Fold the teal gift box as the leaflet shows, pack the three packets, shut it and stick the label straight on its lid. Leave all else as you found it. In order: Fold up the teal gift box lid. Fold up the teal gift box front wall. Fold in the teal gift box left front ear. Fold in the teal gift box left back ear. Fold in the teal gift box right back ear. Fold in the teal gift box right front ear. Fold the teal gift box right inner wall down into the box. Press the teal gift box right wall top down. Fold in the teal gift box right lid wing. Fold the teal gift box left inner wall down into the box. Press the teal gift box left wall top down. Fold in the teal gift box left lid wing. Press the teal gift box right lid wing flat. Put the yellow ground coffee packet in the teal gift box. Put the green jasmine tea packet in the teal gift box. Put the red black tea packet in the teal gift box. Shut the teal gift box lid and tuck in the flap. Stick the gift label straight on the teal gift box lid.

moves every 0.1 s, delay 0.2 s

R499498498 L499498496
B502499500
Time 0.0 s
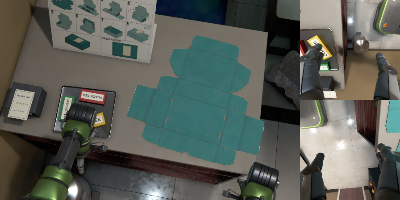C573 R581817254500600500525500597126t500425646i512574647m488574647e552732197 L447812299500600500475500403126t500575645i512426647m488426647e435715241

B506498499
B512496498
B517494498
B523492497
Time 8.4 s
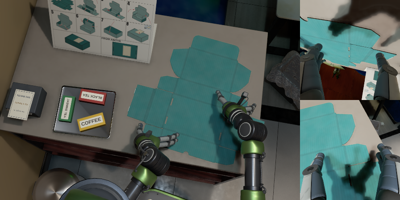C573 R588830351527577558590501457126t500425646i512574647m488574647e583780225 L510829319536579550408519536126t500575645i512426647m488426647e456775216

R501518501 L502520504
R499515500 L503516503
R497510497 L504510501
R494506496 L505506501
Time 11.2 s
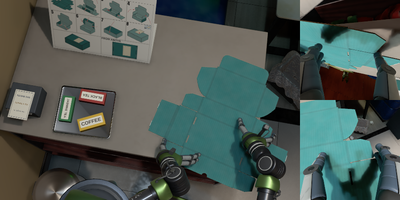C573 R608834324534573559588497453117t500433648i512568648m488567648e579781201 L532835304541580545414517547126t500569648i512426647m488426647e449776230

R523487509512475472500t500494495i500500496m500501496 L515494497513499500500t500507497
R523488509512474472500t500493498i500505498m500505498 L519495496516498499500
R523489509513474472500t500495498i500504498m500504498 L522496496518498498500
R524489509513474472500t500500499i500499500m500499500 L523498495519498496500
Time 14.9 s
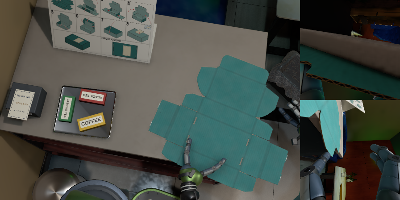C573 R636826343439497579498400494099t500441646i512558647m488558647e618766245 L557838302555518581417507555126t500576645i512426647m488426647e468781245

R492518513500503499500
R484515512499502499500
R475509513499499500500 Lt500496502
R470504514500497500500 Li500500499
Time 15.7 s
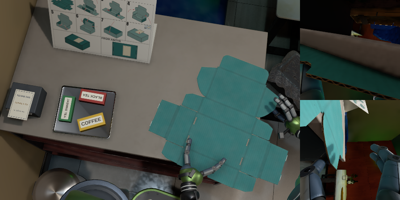C573 R624831351438497578497400494099t500441646i512558647m488558647e616763252 L557838302555518582417507555126t500576645i512426646m488426647e468781245

R494481498505500504500 Li500500501
R493479496507499505500 Li500501501
R486480492509496505500
R480481489511493505500t500501500
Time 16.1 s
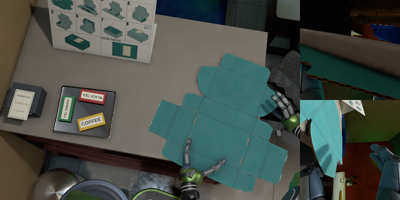C573 R622826351438493578501400491100t500440646i512558647m488558647e613766249 L557838302555518582416507554126t500575646i512425646m488426647e469781245

R481478485511490506500
R487475482509488506500t500502500
R493471479506483505500t500503500 Lt500495502
R494470478503478504500 Li500501501
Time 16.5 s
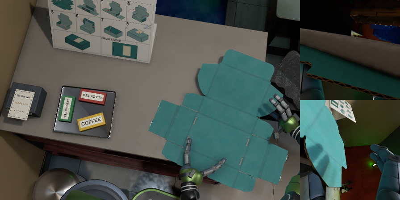C573 R616819347432480571508402480102t500439645i512558647m488558647e610769246 L557838302555518582416507555126t500575646i512426646m488426647e468781245

R495470478499475503500t500504500
R494472479495475504500
R494473481488478506500t500504501
R493476483481481508500
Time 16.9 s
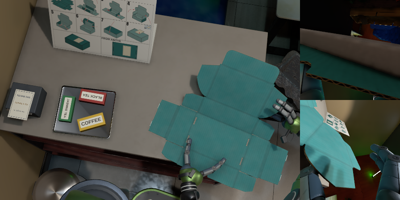C573 R614809340418475552517404480100t500440645i512558647m488558647e613767247 L557838302555518582416507555126t500575646i512425647m488426647e468781245

R490483483473485507500
R487491483470489504500 Lt500496501
R483501479473494498500
R481510475480497491500t500501500 Li500502500
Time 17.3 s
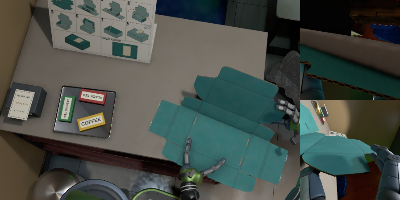C573 R611802333411478540527404507099t500442646i512558647m488558647e616764251 L557838302555518582417507555126t500575646i512425647m488426647e468781245

R479518474487499486500t500499500
R480522477491499484500t500497500
R481523480494500484500 Li500502501
R483521483496500484500t500496499
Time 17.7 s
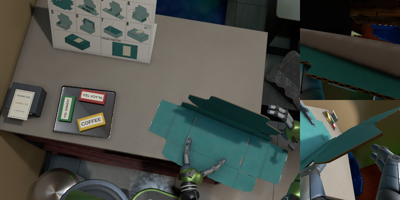C573 R604807325408500540513406531096t500445646i512558647m488558647e607772241 L557838302555518582417507555126t500575645i512426646m488426647e468781245

R485518484498500484500t500495499 Lt500495502
R486516486499500485500
R489513488500500488500t500494499
R491510491501500491500
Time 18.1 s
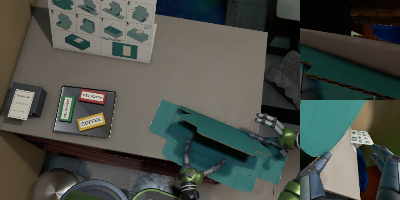C573 R599813320410517539497406534096t500444646i512558647m488558647e601775235 L557838302555518582417507555126t500575645i512426646m488426647e468781245

R495507494t500494498
Rt500494498 Li500503501
Rt500493498 Lt500495503
Rt500491498
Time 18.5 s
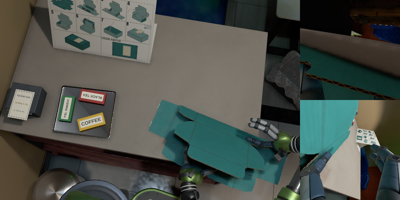C573 R597816317412526540488407533096t500444646i512558647m488558647e596778230 L557838302555518582417507555126t500575645i512426646m488426647e468781244

Rt500490498
Rt500489498
Lt500495502
Rt500488498
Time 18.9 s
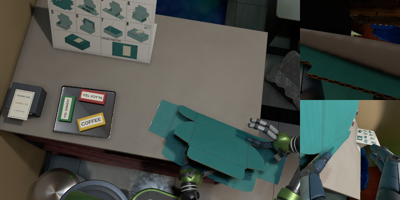C573 R596816317412526540487406533096t500444645i512558647m488558647e596778230 L557838302555518582416507554126t500575646i512426646m488426647e469781245

Rt500488498
Rt500488498 Li500503502
R501502501t500488498 Lt500495501
R504499506498501502500t500487498
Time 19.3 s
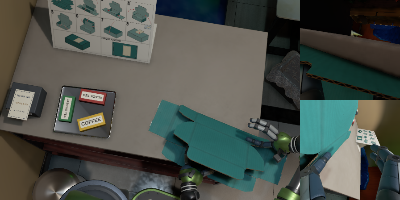C573 R596816317412526540488406533097t500443646i512558647m488558647e596778230 L557838302555518582416507554126t500575646i512426646m488426647e469781245

R507496513497503503500
R511494520496503505500
R514493524496503507500 Lt500496502
R515494525497502507500t500497498
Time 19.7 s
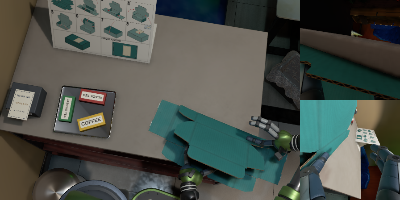C573 R598815319412525540490407536104t500436645i512558647m488558647e597777231 L557838302555517582417507555126t500575645i512426647m488426647e468781245

R515496524497502507500t500500499 Li500504501
R513500521497501505500t500502500
R511502519497501504500t500503500
R509503515t500504501 Lt500495502i500503501
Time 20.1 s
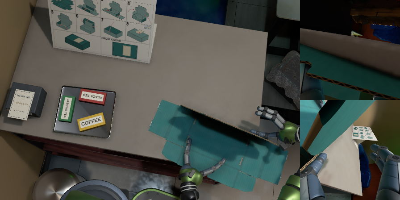C573 R602813327411519542498408539107t500433644i512558647m488558647e603774240 L557838302555518581417507555126t500575645i512426647m488426647e468781244

R507503512498501502500t500505501 L499510500
R506503510t500505501 L502505501i500503501
R508504509498501501500t500506501i500496500m500496500 L506498501498498500500t500493501i500505500m500504500
R521501508498504500500t500513501i500488500m500488500 L503488495497497497500t500487500i500512500m500512500
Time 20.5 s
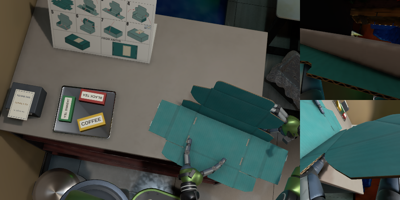C573 R605814332411518542502409542103t500437645i512558647m488558647e608769247 L557838302555518582417507555126t500575645i512426647m488426647e468781245

R536498506498509499500t500513500i500488500m500488500 L499479488496496493500t500489500i500512500m500512500
R544494499499512499500t500512500i500488500m500488500 L491474482493494488500t500504500i500511500m500511500
R544492490500514500500t500512500i500489500m500489500 L488476480490493483500i500511500m500511500
R539491480502514502500t500505500i500495500m500495500 L487481482487492481500t500508500i500511500m500511500
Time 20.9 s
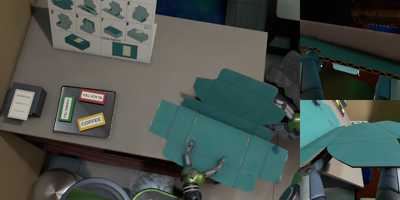C573 R616815336414519548505410544077t500452645i512546646m488546646e613766250 L557833299553519583415515551110t500566646i512439647m488439647e466781245

R534490473503513503500t500505500i500495500m500495500 L488485485485492480500i500511500m500511500
R526490469505511501500t500504500i500497500m500497500 L489488487483492480500i500511500m500511500
R517488468506509498500t500513498i500490499m500490499 L490490488482493480500t500495501i500502500m500502500
R505487468507506494500t500522495i500483497m500483497 L490491488481493481500t500483504i500508500m500508500
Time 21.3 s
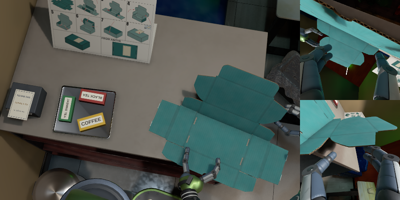C573 R627812329422516560513410541065t500458645i512540647m488540647e615768244 L554828294549520585416538540107t500574646i512450647m488450647e461780246

R495486469507503490500t500499500i500501500m500501500 L490492489481493482500t500495500i500504500m500504500
R485485472506500486500i500506501m500506501 L490493489481493483500t500492498
R476485476505497482500 L489495489480492483500t500496497
R464484483503494479500 L490496489480492483500t500493498
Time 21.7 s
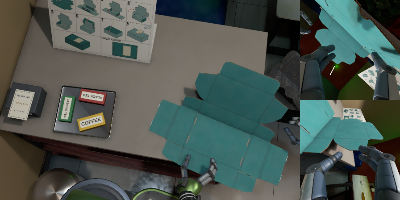C573 R630808319427517566508406533044t500470644i512531646m488531646e608774232 L550825290548528583425563522090t500564648i512457647m488457647e454779247

R454485489502491477500 L490497489480491483500t500490500
R446485496500489477500 L490499490480491484500t500489500
R441486500499488478500 L490501490480490484500t500488500
R438487503498488481500 L490504490481489484500t500498500i500503500m500503500
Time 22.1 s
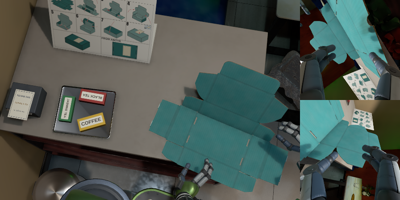C573 R618803314429533562482406529060t500461645i512538647m488538647e596779223 L547824287546538580439579498081t500555646i512457647m488457647e448777246

R436488505498488484500 L490506491481488485500t500489500i500511499m500511499
R436488505496488487500 L491510492482487485500t500496500i500499500m500500499
R438488505494488490500 L492512493482487486500t500490499i500504499m500504499
R448490503495491492500 L493512494486488488500t500501499i500494500m500494500
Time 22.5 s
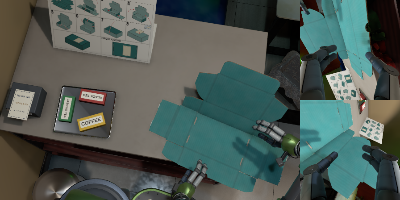C573 R597799315430550551458413527060t500461645i512538647m488538647e588781219 L544826284543547577456585472066t500545646i512462646m488462647e442775245

R461492502497495495500 L495510496489491491500t500502500
R477495500499498497500 L497506498494494495500t500503500
hold
hold
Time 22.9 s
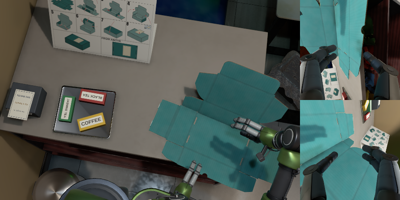C573 R580796316431559542447419527060t500461645i512538647m488538647e585781221 L542830282540554574473584454068t500543645i512458646m488458646e439774242

hold
hold
hold
hold
hold
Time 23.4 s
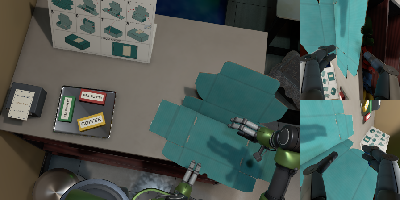C573 R578796316431560541447420527060t500461645i512538647m488538647e585781221 L541830282540554574474584452069t500544645i512457646m488457646e439773241

R499500498
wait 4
R500502499 L500499499
R500505499e500506501 Le499505499
R500509499e500510501 Le498510499
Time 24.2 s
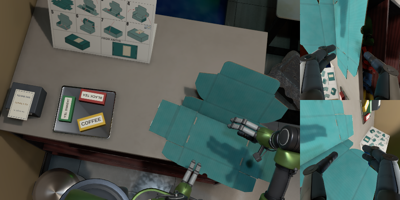C573 R578796315431560541447420527060t500461645i512538647m488538647e585781220 L541830282540554574474584452069t500544645i512457646m488457646e439774241

R500512499e500515501 Le498514499
R500515499e500517501 Le498516499
R500518499e500520501 Le498519499
R500521499e500522501 Le498522500
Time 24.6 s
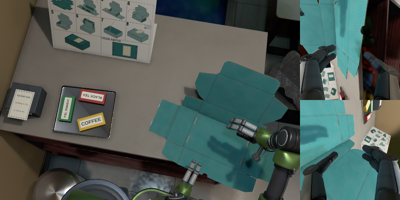C573 R578799315431560541447420527060t500461645i512538647m488538647e585783220 L542830282540555574474584452069t500544645i512457646m488457646e439776241

R500524499e500525501 Le499524500
R500525499e500526500 Le499526500
R500526499e500527500 Le500527500
R499526499e500527500 Le501527500
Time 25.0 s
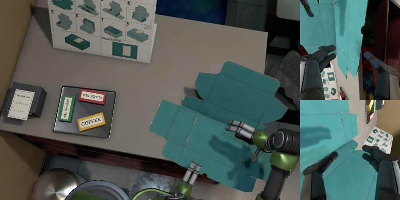C573 R578807315431560541447420527060t500461645i512538647m488538647e585791220 L541830282540555574474584452069t500544645i512457646m488457646e438783241

R499526499e500527500 Le502527500
R499526499e500526500 Le502527500
R500525498e500526501 Le503527500
R500523498e500524501 Le504526500
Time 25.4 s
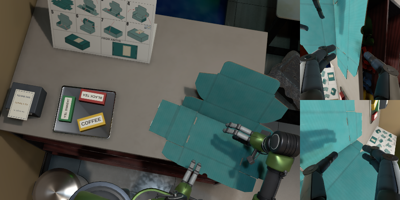C573 R578816315431559541447420527060t500461645i512538647m488538647e585800220 L541830282540555574474584452069t500544645i512457646m488457646e438792241

R500520499e500522501 Le504524500
R500517499e500518501 Le504520500
R500514499e500515501 L500500499e503516500
R500510499e500511500 Le502512500
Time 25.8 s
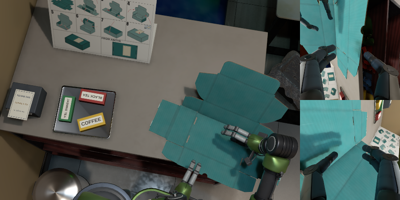C573 R578825315431560541447420527060t500461645i512538647m488538647e585810220 L541830282540555574474584452069t500544645i512457646m488457646e440803241

R500507499e500507500 L500501499500500500500
hold
L500500499
hold
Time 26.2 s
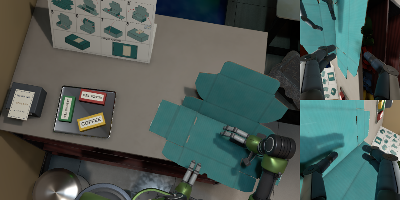C573 R578828315431560541447420527060t500461645i512538647m488538647e585812220 L542830282540555574474584452069t500544645i512457646m488457646e441806242

hold
R500502498499499500500 L500503499
R500505497498499501500 L500507500
R500508497497499501500 L501513502
R500510498498499501500 L502516505
R500510499499499500500 L504514509500501500500
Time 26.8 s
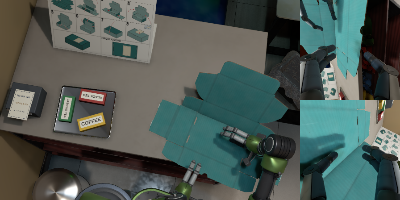C573 R578828315431560540447420528060t500461645i512538647m488538647e585813221 L542831282540555574474584452069t500544645i512457646m488457646e441806241

R500509499 L506510513
R499508499 L508505517
R499508500 L508499519
R498507500t500494501 L506490515
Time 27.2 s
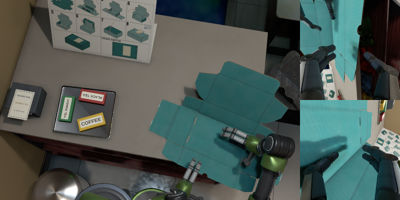C573 R579831315430560538447420529057t500464645i512538647m488538647e585812221 L543836285540555573474584452069t500544645i512457646m488457646e442806239

Rt500492502 L504481509
Rt500489502 L502475506
Rt500487502 L503472506
Rt500485502 L504471510
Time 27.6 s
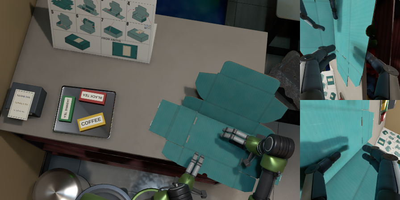C573 R579832314430561538446421529052t500469644i512538647m488538647e585812220 L545833290540555573473584452070t500545645i512457646m488457646e446808237

Rt500483502 L506471513
Rt500482502 L509473519t500494500
Rt500480502 L511476523
Rt500479502 L513481528t500491500
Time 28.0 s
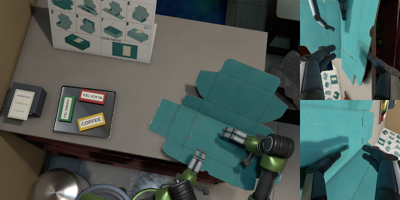C573 R579832315431561538446421528052t500469644i512538647m488538647e585813221 L546824293540555573473584452075t500549645i512457646m488457646e451809237

Rt500479501 L514486530t500490501
Rt500478501 L515493531t500490501
Rt500477500 L515499531
Rt500476500 L513504528t500492500
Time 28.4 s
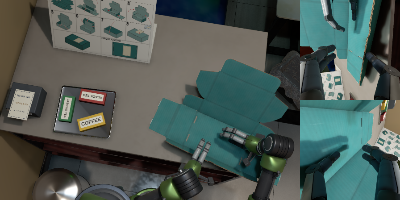C573 R579832315431561539446421528054t500467645i512538647m488538647e585812221 L550818301540555573473583452072t500547645i512457646m488457646e462812238

Rt500475500 L511508525
Rt500474499 L509509520
Rt500473499 L507509515
Rt500472499 L504507509t500498500
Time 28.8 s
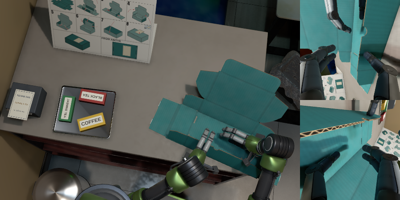C573 R579832315430561539446420528054t500466645i512538647m488538647e585812221 L554818310540555573473583452068t500542646i512457646m488457646e470813241

Rt500471499
Rt500471498 Lt500501500
Rt500470498 Lt500502500
Rt500469498 Lt500503500
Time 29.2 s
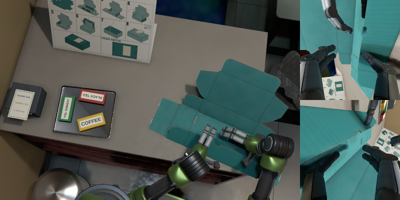C573 R579831315430560539446420528056t500465645i512538647m488538647e585812221 L555820313540555573474583452065t500539645i512457646m488457646e472813241

Lt500504500
Rt500468497
Lt500505500
Rt500467497 Lt500506500
Rt500467497
Rt500467497 Lt500506501
Rt500466497 Lt500507501
Rt500466496 L500501498
Rt500465496 L498498493t500507500
